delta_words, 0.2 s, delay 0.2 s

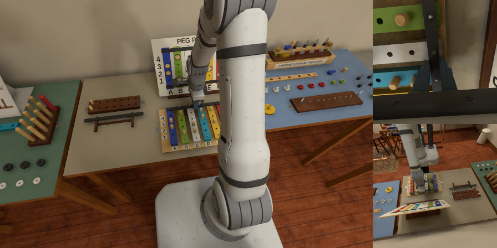R 40 647 537, 0 100 0, -16 0 99, 15. Base. Camera 675, 0 83 55, 100 0 0

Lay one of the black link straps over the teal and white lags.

R right 0 tipaway 0 open 15 B500500500
